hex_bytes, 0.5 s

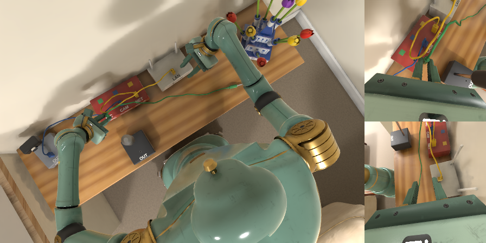R 22 1047 283, -51 78 -37, -58 1 82, 36. L -285 1098 112, 34 81 47, 78 3 -62, 13. Base. Camera 1227, 0 100 9, 100 0 0

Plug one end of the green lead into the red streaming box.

800800800800800800ACB7BB69E87081F95B760FFF800800800
